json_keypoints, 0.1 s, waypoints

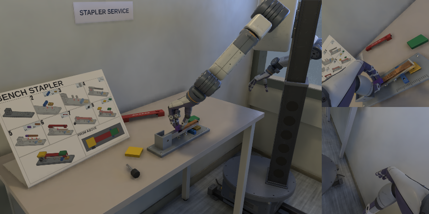R 100 -380 710, 0 0 -100, 97 26 0, 96, tips 15 -12 123, 21 106 124, 4 106 125, -13 107 122, -28 104 102. L 295 716 873, 6 9 -99, -96 26 -3, 9, tips 15 -36 124, 24 -59 125, 7 -60 125, -10 -43 56, -22 -42 51. Base. Camera -40 1607 1339, 39 -84 -38, -91 -42 0
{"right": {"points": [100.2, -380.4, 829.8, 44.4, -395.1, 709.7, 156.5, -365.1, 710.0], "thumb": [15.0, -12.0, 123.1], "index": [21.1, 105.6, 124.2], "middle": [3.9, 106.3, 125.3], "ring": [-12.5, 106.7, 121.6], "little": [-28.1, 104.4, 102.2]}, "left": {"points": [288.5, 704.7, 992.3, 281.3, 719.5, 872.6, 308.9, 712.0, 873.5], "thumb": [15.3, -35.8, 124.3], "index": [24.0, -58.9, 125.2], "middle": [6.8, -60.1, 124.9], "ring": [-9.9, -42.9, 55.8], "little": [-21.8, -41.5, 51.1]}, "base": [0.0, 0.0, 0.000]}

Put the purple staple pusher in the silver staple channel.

{"right": {"points": [100.4, -380.6, 830.5, 44.6, -395.2, 710.4, 156.7, -365.3, 710.7]}, "left": {"points": [288.8, 706.2, 982.0, 285.5, 718.0, 862.2, 304.8, 712.8, 862.8], "thumb": [15.8, -45.7, 121.1], "index": [23.0, -54.0, 123.5], "middle": [6.5, -55.7, 123.2], "ring": [-10.0, -43.2, 55.6], "little": [-21.4, -41.5, 51.1]}, "base": [0.1, 0.1, 0.001]}
